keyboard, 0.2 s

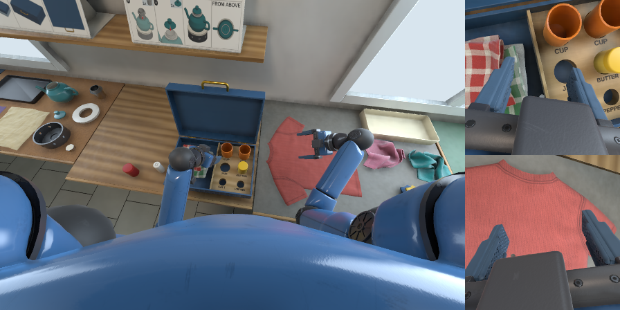R 311 654 381, -53 78 35, -8 -45 89, 93. L -94 646 329, 27 83 49, 87 0 -49, 67. Base. Head 0 63. Camera 783, 0 89 45, 100 0 0

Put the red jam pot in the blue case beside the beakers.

L> a2 B 1 -8 0.6
